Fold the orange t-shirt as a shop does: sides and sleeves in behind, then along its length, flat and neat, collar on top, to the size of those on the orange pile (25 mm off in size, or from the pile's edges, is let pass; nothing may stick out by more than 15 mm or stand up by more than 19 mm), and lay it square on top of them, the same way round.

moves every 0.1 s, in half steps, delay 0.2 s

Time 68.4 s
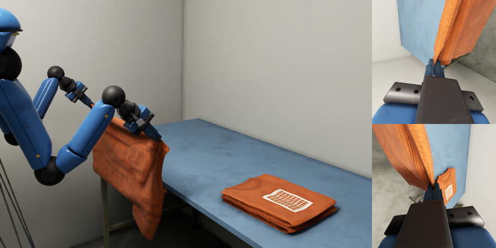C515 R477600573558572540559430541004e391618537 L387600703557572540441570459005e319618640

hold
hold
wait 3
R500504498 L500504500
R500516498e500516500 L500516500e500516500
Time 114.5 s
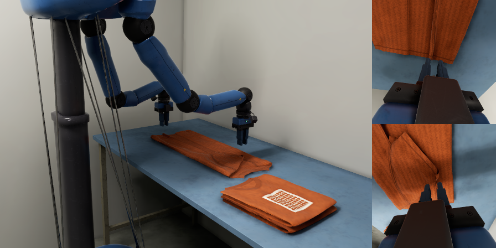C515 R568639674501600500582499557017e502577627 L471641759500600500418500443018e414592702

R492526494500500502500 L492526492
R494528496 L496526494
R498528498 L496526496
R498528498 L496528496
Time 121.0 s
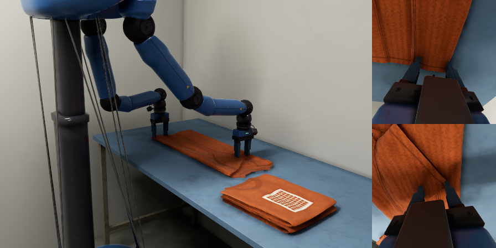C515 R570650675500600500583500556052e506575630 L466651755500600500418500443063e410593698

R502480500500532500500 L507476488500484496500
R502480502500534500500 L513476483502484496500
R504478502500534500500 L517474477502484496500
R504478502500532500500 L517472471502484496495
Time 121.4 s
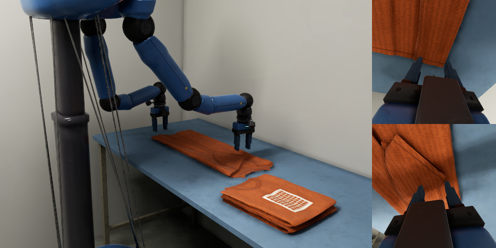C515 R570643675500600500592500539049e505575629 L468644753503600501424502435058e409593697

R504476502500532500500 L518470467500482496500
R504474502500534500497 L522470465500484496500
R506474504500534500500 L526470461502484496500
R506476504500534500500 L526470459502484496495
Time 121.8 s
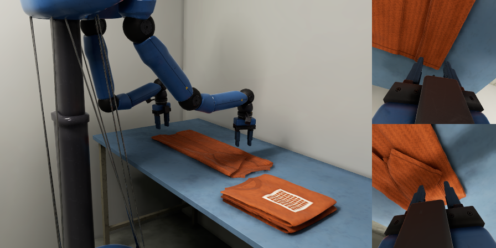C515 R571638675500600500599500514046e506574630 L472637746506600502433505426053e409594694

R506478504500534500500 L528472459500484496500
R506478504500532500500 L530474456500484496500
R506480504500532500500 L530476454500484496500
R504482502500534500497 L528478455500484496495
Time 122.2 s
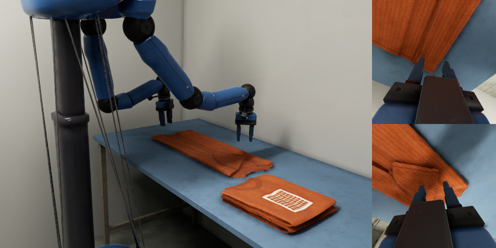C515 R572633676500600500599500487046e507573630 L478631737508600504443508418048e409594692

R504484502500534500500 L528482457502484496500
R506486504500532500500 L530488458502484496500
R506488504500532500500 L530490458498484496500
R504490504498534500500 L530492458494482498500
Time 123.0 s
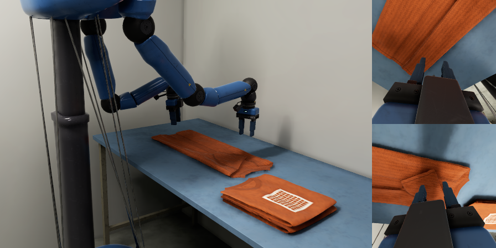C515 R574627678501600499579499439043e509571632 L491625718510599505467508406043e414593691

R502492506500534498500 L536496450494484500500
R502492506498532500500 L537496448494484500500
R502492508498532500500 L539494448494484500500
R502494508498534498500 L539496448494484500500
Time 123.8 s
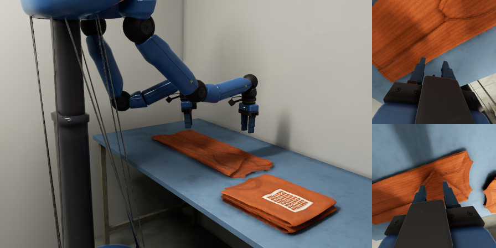C515 R576624681501600496538496408043e511567636 L509623695509600499492500400043e429589688

R502496508500530500500 L540498450494486500500
R502498508500524498500 L534498458494488500500
R500500506500518498500 L524498469496492498500
R498498504500512500500 L517498477498494498500
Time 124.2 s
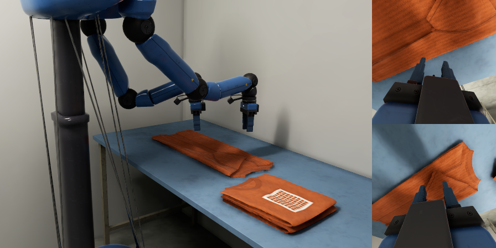C515 R576623683501600495516495401043e512565637 L518623683508600496504496400043e437586685

R498498502500506500500 L507500488
hold
hold
hold
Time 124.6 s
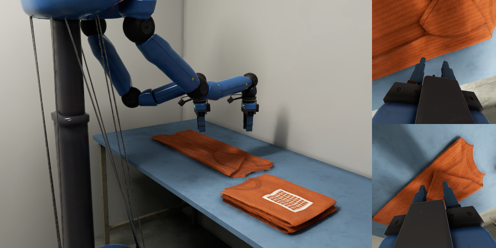C515 R576623684501600495508495400043e512565638 L521623679509599495508494400043e439585684

L500498500
hold
L502498500
hold
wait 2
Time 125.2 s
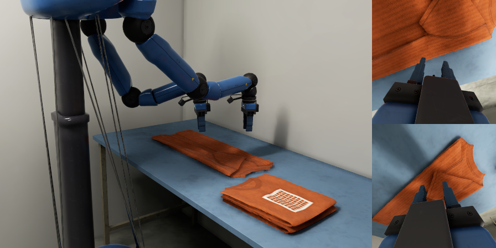C515 R576623684501600495508495400043e512565638 L521623679509599495508494400043e439585684

B500502503
B501506514
B502512528
R498498504498500500500 B502519542
B502525553
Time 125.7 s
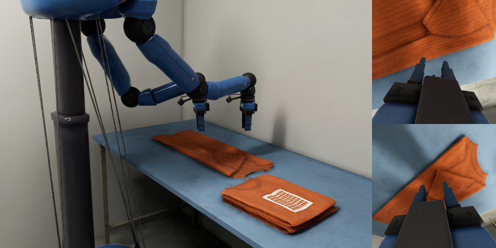C515 R573623692501600496512496401043e511565644 L518623685509600496512495401043e435585687

B503529562
B503531567
B503532570
B503532570
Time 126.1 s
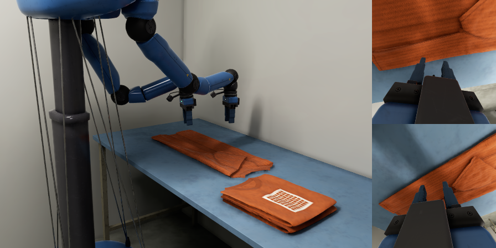C515 R552623733502600495530494405043e500564673 L499623716510599497530494405043e418585702

B503530567
B502526560
B502522550
B502517538
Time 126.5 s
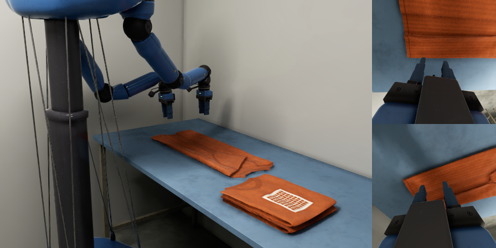C515 R520623771503600495549494413043e482564702 L472623743510599499549494413043e396585713

B501511525
R504500496 B500504511
hold
hold
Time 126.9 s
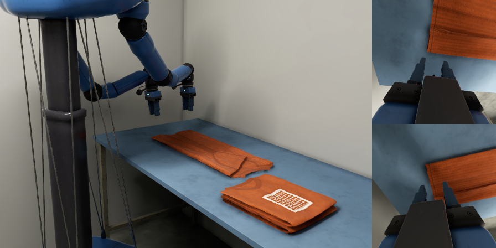C515 R505623784504600495556494418043e473564712 L459623753511599500556494418043e386585716

hold
hold
hold
hold
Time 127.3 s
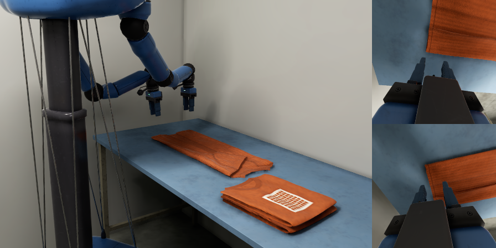C515 R507623783503600496556495417043e473565712 L461623752510599500556494417043e387585715

hold
hold
hold
hold
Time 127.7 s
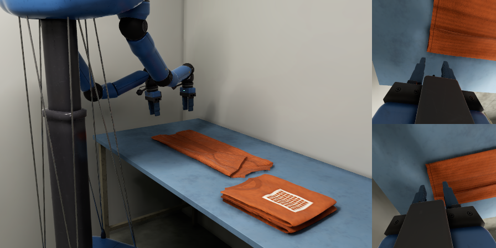C515 R506623783503600495556494418043e473565712 L460623752510599500556494417043e386585716

R498508500e500508500 L498508500e500508500
R498522500e500522500 L498522500e500522500
R500536500e500536500 L500538500e500536500
R500548500e500542500 L502548500e500542500
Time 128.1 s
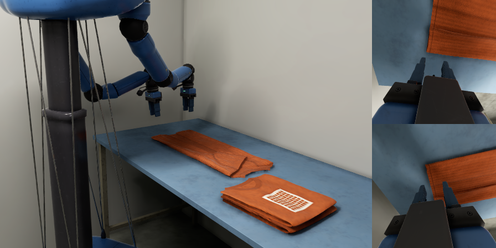C515 R506625783503600495556494417043e473567712 L460625752510599500556494417043e386587715

R502548500e500542500 L500548500e498542500
R500544500e500540500 L500544500e498540500
R500538500e500538500 L500538500e500540500
R498538500e500540500 L498536500e500540500
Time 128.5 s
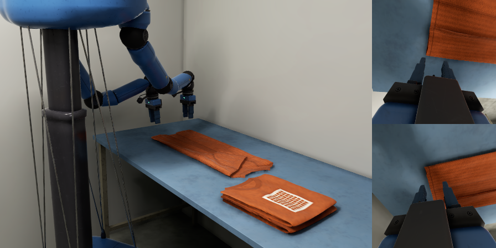C515 R506636783503600495556494417043e473576712 L461636752510599500556494417043e386596715

R500532500e500540500 L498532500e502540500
R500518500e500534500 L500520498e502532502
hold
hold
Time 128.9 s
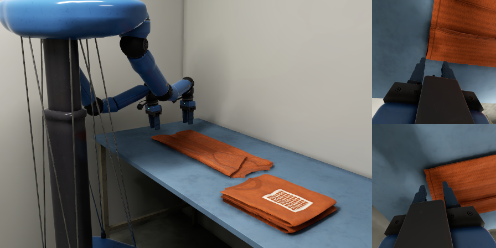C515 R506643783503600496556494417043e473584712 L460643752510599500556494417043e386605716

hold
L498500500
hold
R500504500 L500502502
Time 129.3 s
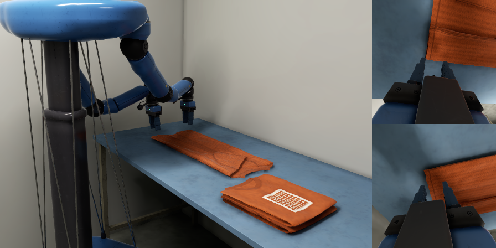C515 R506643783503600496556494417043e473584712 L460643752510599500556494417043e386605716

R500508500 L502506502
R500510502498500498500 L504512504498500500500
R500514504 L504516504496500498500
R500520504498498498500 L504522506496498498500
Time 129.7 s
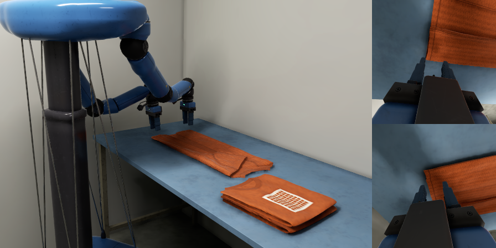C515 R506644783504600495556494418043e473584713 L461644753510599499556494417043e387605716

R500526504496498498500 L504526506496498498500
R500530504496500498500 L504528506496500498500
R500530502498500498500 L502530504
R500528500 L500528500498500500500
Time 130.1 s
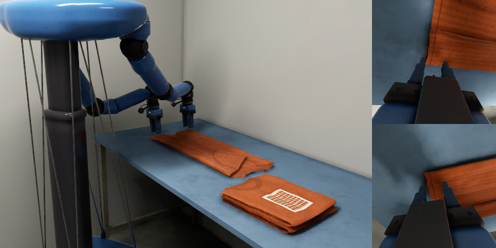C515 R506650785505600492557491418043e474581716 L462650754512599496557490418043e387604717

R500522500 L500524498
R500518500 L500520500
R500514500 L500514500
R500508500 L498508500
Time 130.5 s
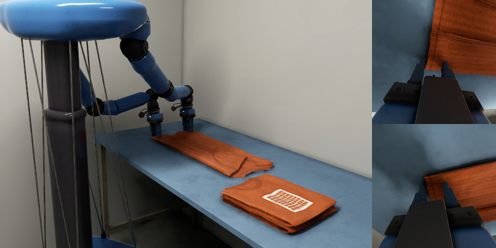C515 R506655785506600492557490418043e474579717 L462655754511599495557490418043e387604717

hold
R500500500 L500500498
hold
hold
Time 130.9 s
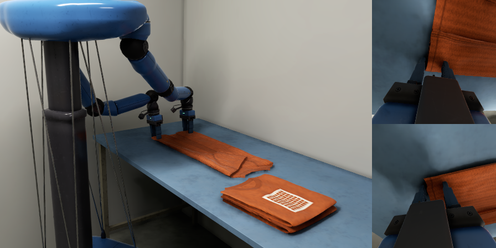C515 R506657785506600492557490418043e474578717 L462656754511599495557490418043e386605717

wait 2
R498498500
L500500500
hold
R500500500498500500500
hold
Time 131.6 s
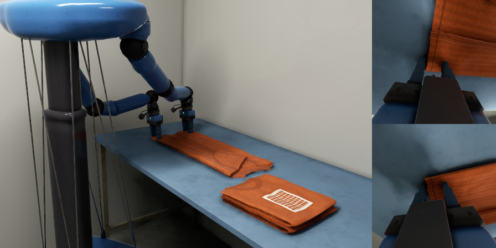C515 R506656785506600492557490418043e474578717 L462656754511599495557490418043e386605717

hold
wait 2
R500502498 L500500500
R500504500 L500504500
R500506500 L500506500
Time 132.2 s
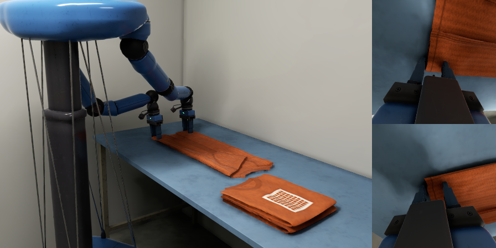C515 R506656785506599491557490418043e474577718 L462656754511599495557490418043e386605717

R500506500 L500506500
R500506498 L500506498
hold
R500508498
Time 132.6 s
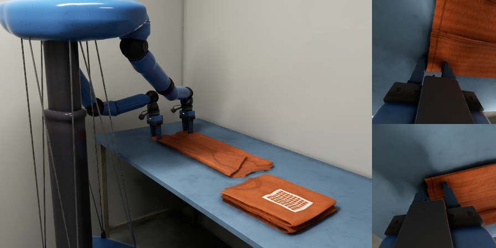C515 R506657785506599492557490418043e475576719 L462657754512599496557490418043e386604717

R500508498500500500491 L500506500498500500490
L500508500
R500506498
hold
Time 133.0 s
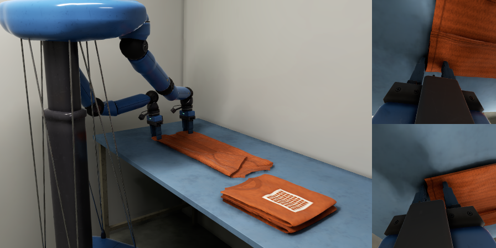C515 R506657785506600492557490418043e475577718 L462657754511599496557490418043e387604717

R502504498498500500490 L502506496498500498490
R502506498
L502506498500500500500
hold
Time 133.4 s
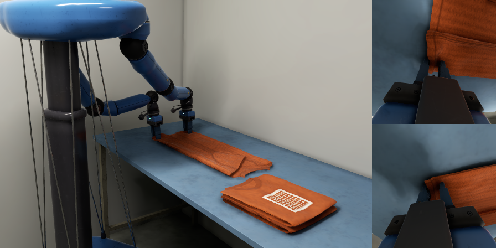C515 R506657785506599491557490418025e475576719 L462657754512599495557489418024e386605717

R500506500500500500492 L500506498500500500493
hold
R500508500500500500491 L500506500500500500491
hold
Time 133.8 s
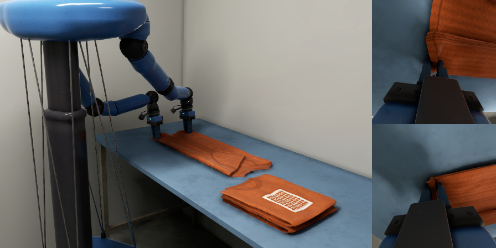C515 R506657785506599491556489418017e475576719 L462657754512599496557490418018e386605717

R498508500500498502494 L498510502500500502494
R498506502500498502494 L498510502498500502494
L498510502
hold
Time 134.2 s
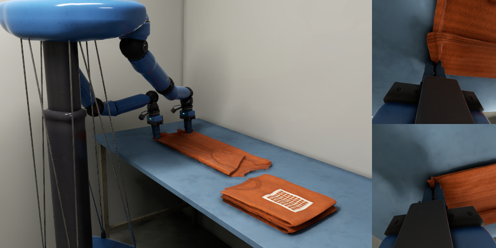C515 R506657784506599491557489419008e475576719 L463657754512599496556489418008e387604717

L496508502
hold
hold
hold
hold
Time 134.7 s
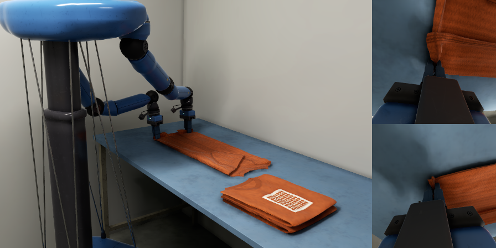C515 R506657785506599491557489419007e475576719 L463657754512599495556489418008e387604717

hold
R498506500 L498506502
R498498500e498494496 L498498502e498490498
R498482500e500476498 L498482502e498474498
R498464500e498468496 L498464500e498462498
R500448500e498470492 L498450498e498460498
R498452498e498468494 L498452498e498462498
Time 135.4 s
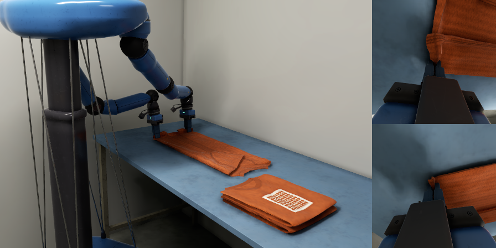C515 R506654785506599491557489419007e474572719 L462654754511599495557489418007e386600717

R500460498e500464498 L500460500e500462500
R500464500e500462500 L500464500e500462500
R500464502e500462500 L500464502e498462498
R500464500e500462500 L500464500e498462498
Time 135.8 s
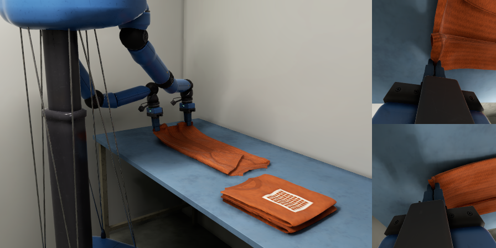C515 R506644784506599491557489419007e474564718 L462644754511599495557489418007e387591717

R500462500e500462500 L500462500e498462498
R500462498e500462500 L500464498e498462498
R500468500e500458502 L500470500e498462498
R500482500e502460506 L500482500500498500500e498470498
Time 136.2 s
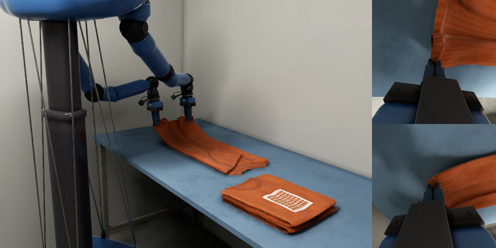C515 R506636785506599491557489419007e474556718 L462636754511599495557489418007e387583717

Re500480504 Le498486498
hold
hold
hold
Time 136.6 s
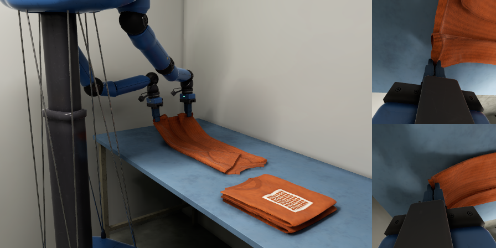C515 R506632785506599491557489419007e475551719 L462633754511599495557489419007e386579717

hold
hold
hold
R498492500502502500500 L498492500504500500500
R498484502506502502500 L498484502506500500500
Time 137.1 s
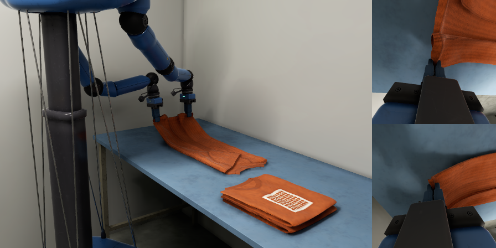C515 R506632785506599491557489419007e475551719 L462632754512599495557489419007e386579717

R498474500508500502500 L498474500508500500500
R498466502510500501500 L498466500512502499500
R498458502512500503500 L498458502516502501500
R498452502514500505500 L496452504518500501500
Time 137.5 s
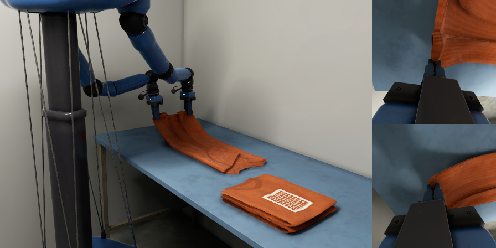C515 R506627785505600497557495418007e473558713 L462627754512599501556494418007e385580715

R496452504514500505500 L496450504518500499500
R496450504514500503500 L496450502516502501500
R498450504514502503500 L496450504518502501500
R498450504514502505500 L496450504518500499500
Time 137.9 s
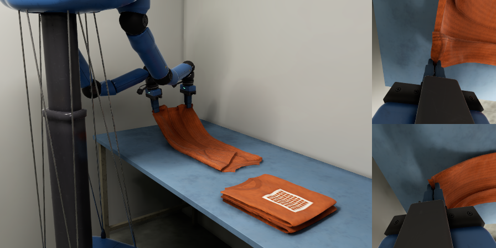C515 R505616786502600508557506418007e473563708 L461616755512598514556506417007e385580713

R496450504514500505500 L496450502518500501500
R496450502514500503500 L498448504518502501500
R498450504514500503500 L498448504518502501500
R498450504514500505500 L496448504518500499500
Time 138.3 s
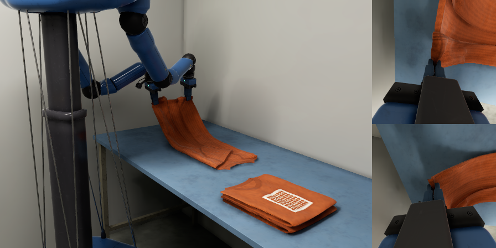C515 R505605787499598519556517419007e473566705 L461605756512595528555517418007e386581711

R498450504514502505500 L496450504518500499500
R496450504514502503500 L498452502516502501500
R496454504514500503500 L498454502514502501500
R498462502512500503500 L496462502514500501500
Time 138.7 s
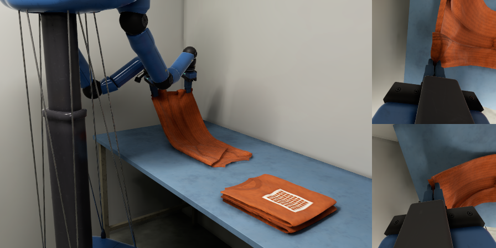C515 R504594788496595530554528421007e474567703 L460594757513591540554528421007e387580710

R500472502508500502500 L498472502512500499500
R500480502504500502500 L498480502508500500500
R500488502502500502500 L498488500
L500496500
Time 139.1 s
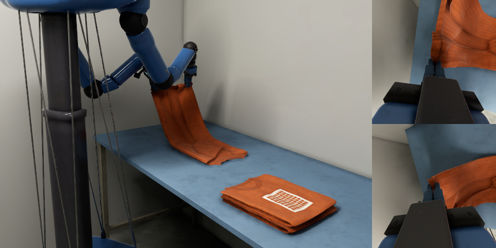C515 R504587788494593536554534423007e474567703 L460587757513587548554534423007e388580709

hold
hold
hold
hold
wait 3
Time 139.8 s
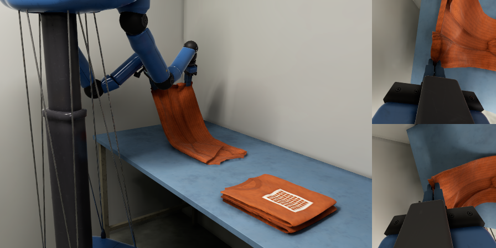C515 R504587788494593537554534423007e475567703 L460587757513587548554534423007e389580709

hold
R498500500502500500500 B498497500
B495490500
R500498496 B490481500
B486473500
B482468500
B480463500
